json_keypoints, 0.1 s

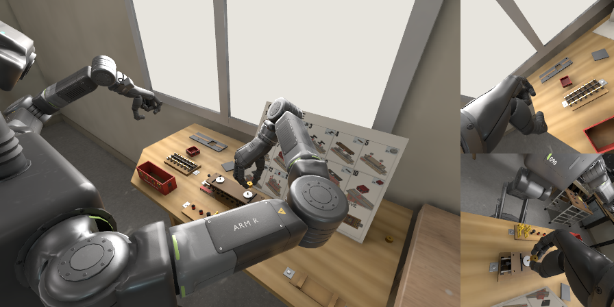R 464 -135 112, 1 0 -100, -84 54 -1, 10, tips 16 33 125, 23 59 125, 6 57 126, -10 43 56, -22 42 51. L 449 327 198, 0 0 -100, -100 0 0, 23, tips 17 -20 106, 17 -74 107, 6 -44 74, -10 -40 66, -21 -39 59. Base. Camera 26 -451 586, 62 55 -56, 65 -76 -3
{"right": {"points": [462.5, -135.1, 231.8, 476.3, -143.3, 111.9, 451.0, -127.2, 111.6], "thumb": [15.7, 33.4, 124.6], "index": [23.2, 59.4, 125.3], "middle": [6.0, 57.4, 125.7], "ring": [-10.1, 43.1, 56.0], "little": [-21.9, 41.7, 51.0]}, "left": {"points": [449.4, 327.3, 317.5, 427.8, 326.9, 197.5, 471.2, 326.9, 197.5], "thumb": [16.7, -20.4, 106.5], "index": [16.6, -73.7, 107.3], "middle": [6.4, -43.8, 74.1], "ring": [-9.7, -40.2, 66.2], "little": [-21.2, -39.0, 59.4]}, "base": [0.0, 0.0, 0.000]}

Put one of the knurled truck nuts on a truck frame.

{"right": {"points": [460.5, -129.9, 217.8, 470.3, -135.2, 97.9, 453.0, -125.2, 97.7], "thumb": [15.7, 46.5, 120.6], "index": [22.3, 54.5, 123.8], "middle": [6.2, 49.8, 122.7], "ring": [-10.6, 42.7, 55.6], "little": [-21.2, 40.8, 51.6]}, "left": {"points": [449.3, 327.0, 317.3, 427.6, 326.7, 197.2, 471.2, 326.7, 197.3], "thumb": [16.2, -19.8, 106.6], "index": [16.6, -73.8, 107.3], "middle": [6.4, -43.7, 73.7], "ring": [-9.8, -40.5, 65.7], "little": [-21.0, -39.0, 59.4]}, "base": [0.0, -0.2, 0.000]}
